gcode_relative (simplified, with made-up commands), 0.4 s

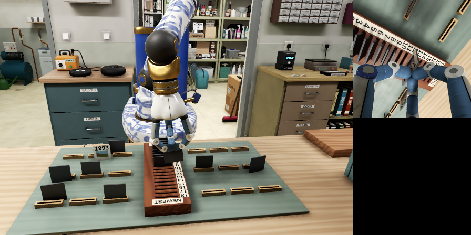R 538 25 110, 7 10 -99, 100 -2 7, 2, tips 0 -10 132, 7 5 132, -6 5 132. Base. Camera 1072 -52 414, -92 15 -37, 15 99 2

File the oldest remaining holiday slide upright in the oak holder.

G91 G1 X-12.6 Y-18.5 Z-13.9 A1.0 B-0.2 C0.0 S0.0
